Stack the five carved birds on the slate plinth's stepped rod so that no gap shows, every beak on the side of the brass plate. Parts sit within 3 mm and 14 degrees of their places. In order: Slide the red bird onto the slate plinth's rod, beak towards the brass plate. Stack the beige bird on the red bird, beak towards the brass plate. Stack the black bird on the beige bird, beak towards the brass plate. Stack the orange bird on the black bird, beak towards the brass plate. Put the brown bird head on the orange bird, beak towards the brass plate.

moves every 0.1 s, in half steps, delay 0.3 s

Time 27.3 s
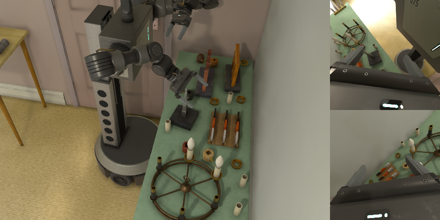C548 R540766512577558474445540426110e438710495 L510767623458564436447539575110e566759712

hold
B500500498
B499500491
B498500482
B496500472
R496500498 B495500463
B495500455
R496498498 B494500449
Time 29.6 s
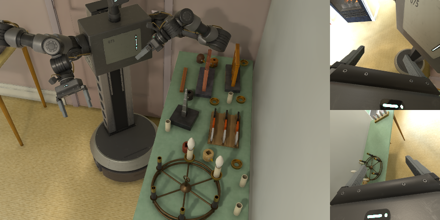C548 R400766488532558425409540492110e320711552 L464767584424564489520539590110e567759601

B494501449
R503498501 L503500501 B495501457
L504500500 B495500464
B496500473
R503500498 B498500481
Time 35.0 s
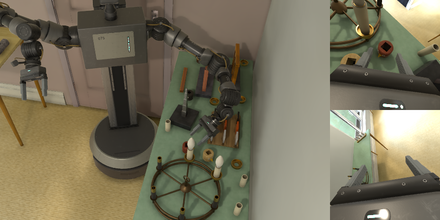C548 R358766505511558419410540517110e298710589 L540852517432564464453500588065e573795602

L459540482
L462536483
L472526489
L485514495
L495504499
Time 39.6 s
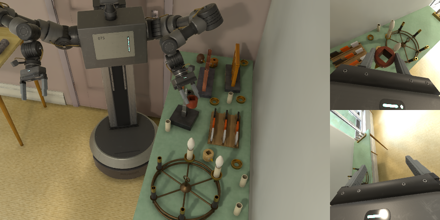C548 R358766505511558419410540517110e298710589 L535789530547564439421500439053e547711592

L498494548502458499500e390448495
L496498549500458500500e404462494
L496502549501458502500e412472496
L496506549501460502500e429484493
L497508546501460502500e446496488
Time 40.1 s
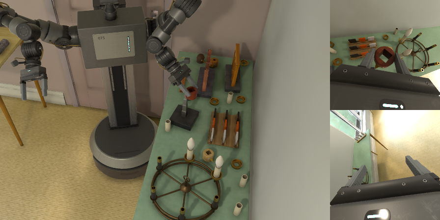C548 R358766505511558419410540517110e298710589 L535787542566564460449500414053e520696591

L497512546500460500500e462506483
L497514546500458500500e469512479
L495516547500458500500
L494518552501460502500
L492524558503466501500
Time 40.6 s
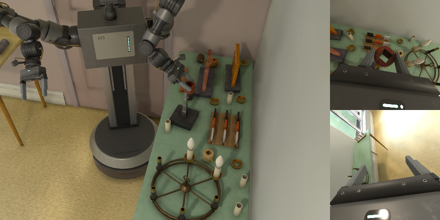C548 R358766505511558419410540517110e298710589 L534789555576564487483499401053e506695587

L492526553502476499500
L493524544500486500500
L496514525
hold
hold
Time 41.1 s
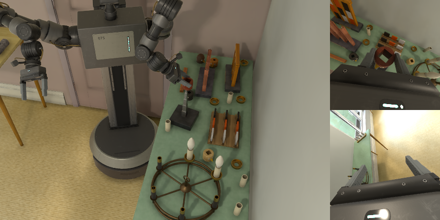C548 R358766505511558419410540517110e298710589 L532795567577564507509500400053e504698583

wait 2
L500502500
L500518500
L502540499
L502564499e489550451
L502580499
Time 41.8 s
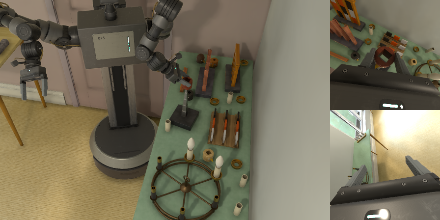C548 R358766505511558419410540517110e298710589 L532796569576564507510500400053e504700582

L500590500
L498590501500500500500
L498590501
L500590500e502594448
L500584500e511594456
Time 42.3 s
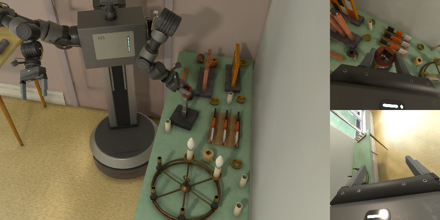C548 R358766505511558419410540517110e298710589 L532815568576564507510500400053e503717567

L500576500e515586466
L500558500e512570477
L500544500e507554484
L498538501e506546487
L499538503e507546489
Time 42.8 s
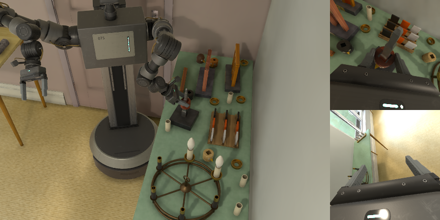C548 R358766505511558419410540517110e298710589 L532837568576564508510500400053e505740556

L502544499e507552489
L502546499e504552491
L502538499e508542493
L503526501e507530496
hold
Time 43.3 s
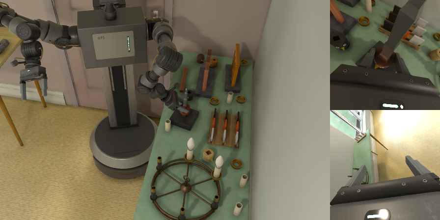C548 R358766505511558419410540517110e298710589 L532848569576564507510500400053e506752553

L502504499
hold
hold
L502504499500500500528
hold
L502504499498500501500
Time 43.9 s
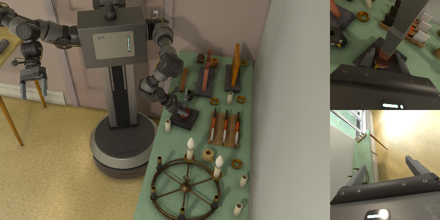C548 R358766505511558419410540517110e298710589 L532852569577564508510500400053e507756553

hold
hold
hold
L491492501
L478480499e468474501
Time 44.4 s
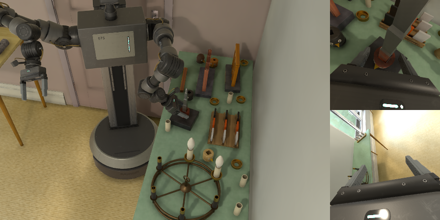C548 R358766505511558419410540517110e298710589 L532852568576564507510500400081e507756553

L460460496e438444504
L445436493500504500500e428422512
L444418489500512500500e442414520
L457412479500526500500e444402531
L473420462501534502500e446404539
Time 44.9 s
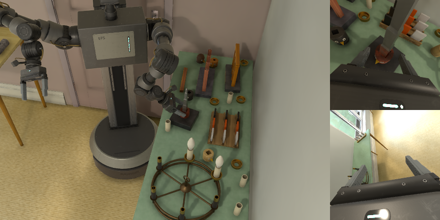C548 R358766505510558419410540517110e298710589 L525845567576564506508500400081e497746554

L481436448501538502500e468420535
L485440439501540502500
L488440440501540502500
L492432444500540500500
L495428449498540501500
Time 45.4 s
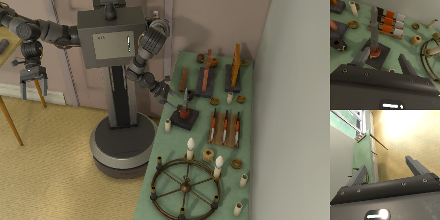C548 R358766505511558419410540517110e298710589 L517825557574565484479500402081e487724562

L503424454499540503500
L510420457501540502500
L519420461500540500500e583430569
L525420464500542500500e600438578
L534430468500540500500
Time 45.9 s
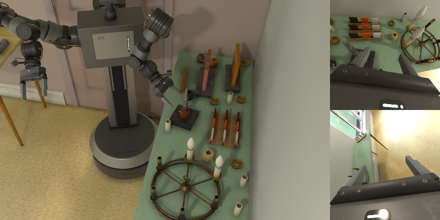C548 R358766505511558419410540517110e298710589 L517806544563566460446500416081e499707574

L544442469501540502500
L556464469501540502500e671520573
L560488472501540502500
L556510476500542500500e667580566
L547522481500542500500e660608566
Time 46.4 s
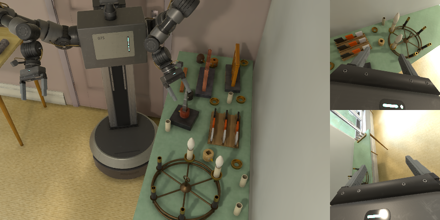C548 R358766505511558419410540517110e298710589 L526790535544567440420500440081e532699594

L538526486502540499500e649628567
L534528491502540499500e626634572
L532530491500540500500
L528530488500542500500
L525528483500542500500
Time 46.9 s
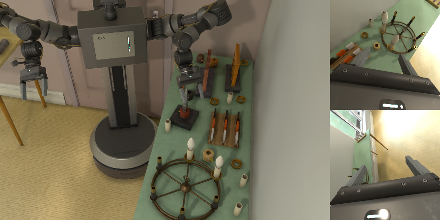C548 R358766505511558419410540517110e298710589 L538795531520568430404500473081e571726612

L523526477500542500500
L525526471502542499500
L529526467502540499500
L531528466500542500500
L531530466500540500500
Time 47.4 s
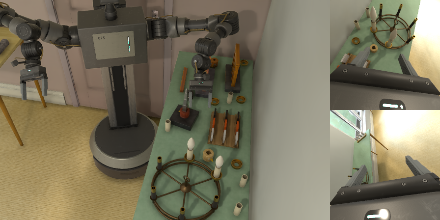C548 R358766505511558419410540517110e298710589 L545802526494569428400500509081e584747627

L532534465500540500500
L530538464502540499500
L529544467502540499500
L524548470502540499500
L524556474500540500500
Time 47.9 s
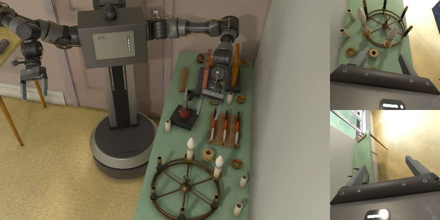C548 R358766505511558419410540517110e298710589 L554811517469570436410500544081e584753623

L526566473500540500500
L527582475502534499500
L522598475502522499500
L518606480499510498500
L513602487
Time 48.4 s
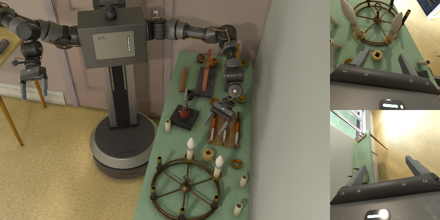C548 R358766505511558419410540517110e298710589 L561827510449571451431500572081e578758605

L510588494500500500500
L505572497
L501546497
L500520500
hold
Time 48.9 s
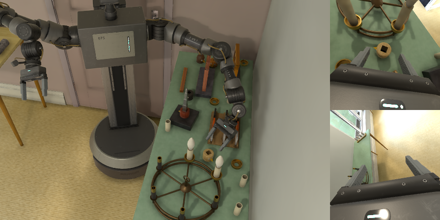C548 R358766505511558419410540517110e298710589 L564851506446571454435499576081e573773595

hold
hold
L493506492
L485514486
L474524480500502500500
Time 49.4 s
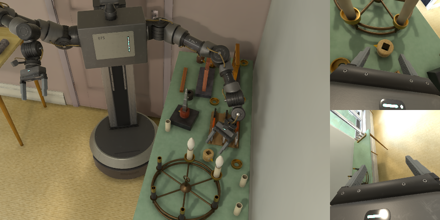C548 R358766505511558419410540517110e298710589 L564854506446571454435500576081e573775594

L471528478
L472526480
L481518483
L490510492
L496502498
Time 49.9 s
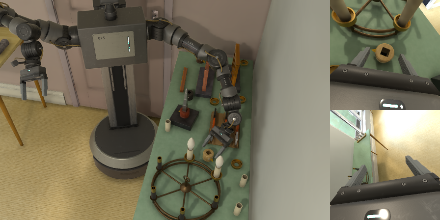C548 R358766505511558419410540517110e298710589 L558859502446571455435500576081e569780589

hold
L500500500500500500460
hold
L500500500
hold
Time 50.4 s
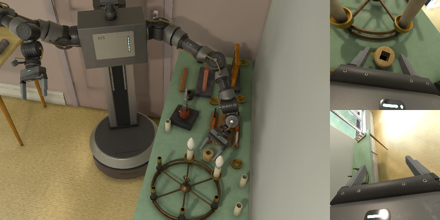C548 R358766505511558419410540517110e298710589 L557861500446571454435500576081e568781588

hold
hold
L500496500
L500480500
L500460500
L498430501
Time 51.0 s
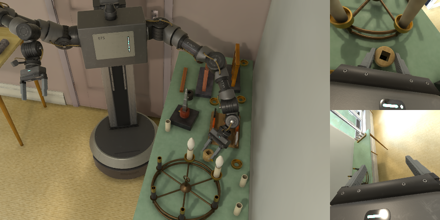C548 R358766505511558419410540517110e298710589 L557861500446571455435500576053e568781588

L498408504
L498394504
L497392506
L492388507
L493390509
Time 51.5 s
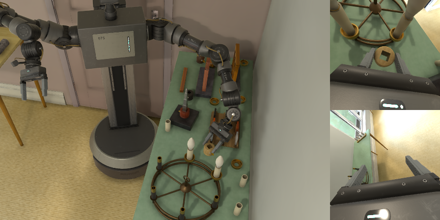C548 R358766505511558419410540517110e298710589 L557842501446571454435500576054e572768592

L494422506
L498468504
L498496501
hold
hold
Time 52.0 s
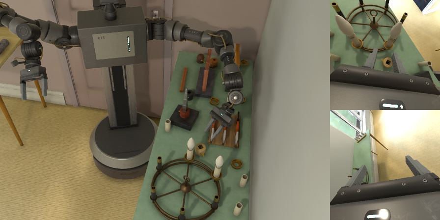C548 R358766505511558419410540517110e298710589 L555820502446571454435500576041e574755597

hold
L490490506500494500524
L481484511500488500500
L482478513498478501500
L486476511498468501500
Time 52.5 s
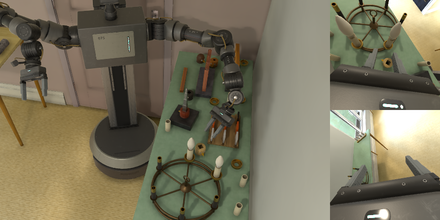C548 R358766505511558419410540517110e298710589 L555820503447571454434500575046e574754598

L488474507498462501500
L488474507498462501500
L486476508498462501500
L486482511498460501500
L484492512498460501500
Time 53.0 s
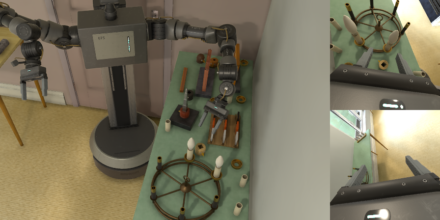C548 R358766505511558419410540517110e298710589 L551814505461570440416500554065e580753610

L482504513498462501500
L485514514498462501500
L488520512498460501500
L490522511497460499500e492494482
L488522512497462499500
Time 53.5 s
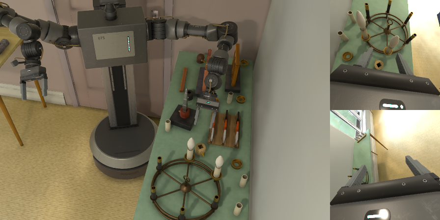C548 R358766505511558419410540517110e298710589 L547813508484569429402500522065e581754614

L490522511497462499500
L490524511497460499500
L493528509500460500500
L495530508500460500500
L498530508499460498500
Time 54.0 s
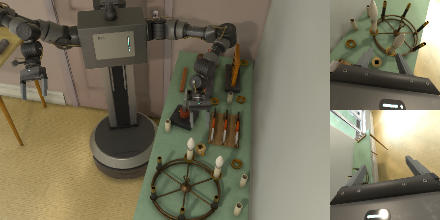C548 R358766505511558419410540517110e298710589 L544819511510567426401500487065e578752606

L500530507497460499500
L501530506497460499500e435488418
L502532508499460498500
L502532508499460498500e418494416
L504534507499458498500e407490418
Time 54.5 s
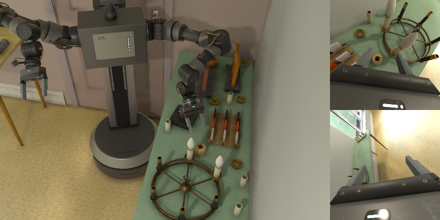C548 R358766505511558419410540517110e298710589 L544827513535566433412499453065e566750588

L504538507499458498500e398490421
L502548508499462498500e401500431
L501570506500474500500e430532448
L500588504e465558468
L499582503
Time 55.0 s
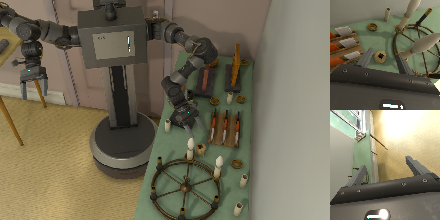C548 R358766505511558419410540517110e298710589 L544837515557564448433500426065e543749568

L501560502
L500528500
L499508503
hold
hold
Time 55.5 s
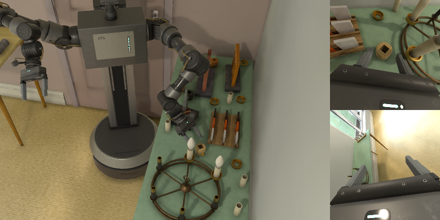C548 R358766505511558419410540517110e298710589 L544854515559564451437500423065e538761563

hold
hold
L508512493
L515526486
L526542478e521542508
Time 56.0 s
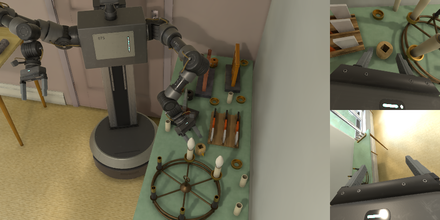C548 R358766505511558419410540517110e298710589 L544854515559564451437499423065e538761563

L531552474e532558518
L531546477500500500500e531558521
L523534484e527546519
L509518492e519528512
L502504496e508508505
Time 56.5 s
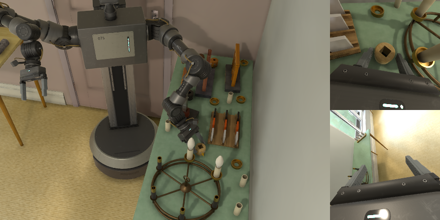C548 R358766505511558419410540517110e298710589 L550864510559564452437500422065e543771565

hold
L500500500500500500476
hold
hold
hold
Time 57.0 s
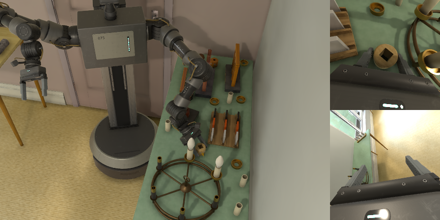C548 R358766505511558419410540517110e298710589 L552866509559564452437500423065e545775567

hold
hold
L500496500
L500480500e510494506
L499456503
L499428503
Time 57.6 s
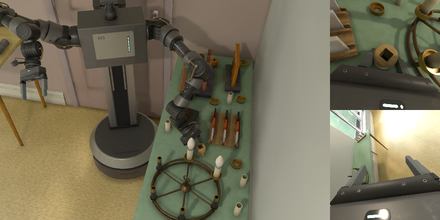C548 R358766505511558419410540517110e298710589 L552866509559564452437500423053e545775567

L499406503500502500500
L499394505500506500500
L496394505500514500500
L496410505499524498500
L493432504500534500500
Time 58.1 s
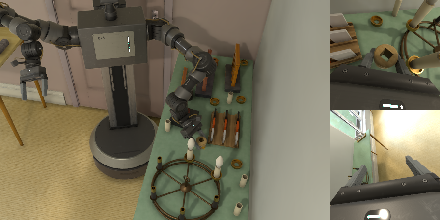C548 R358766505511558419410540517110e298710589 L551847510558565450435500424053e551763570

L493446504500538500500
L492450502500540500500
L490452503500540500500
L490452506500540500500
L489452509500542500500
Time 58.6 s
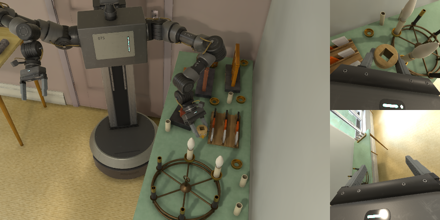C548 R358766505511558419410540517110e298710589 L550829511542564436416500445053e565752586

L489452509498542501500
L490454511498540501500
L489452513500540500500
L489454516500540500500
L487454517500540500500
